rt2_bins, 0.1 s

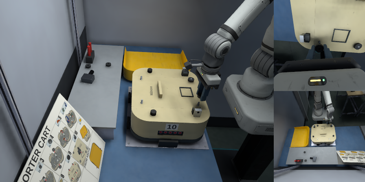R 375 160 200, 0 0 -100, 19 -98 1, 28. Base. Camera 664 857 769, -3 -78 -63, -100 -1 6

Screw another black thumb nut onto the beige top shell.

0 128 128 123 128 128 128 255 128 128 128
